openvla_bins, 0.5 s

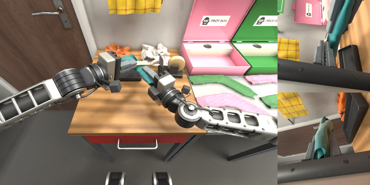R 26 -75 457, -54 -66 52, 0 62 79, 22. L -22 -100 436, 72 -37 59, -21 70 69, 2. Base. Head 0 52. Camera 1250, 0 -62 -79

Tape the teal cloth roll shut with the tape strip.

128 128 128 128 128 128 27 128 133 134 135 138 120 0 128 128 128 128 128
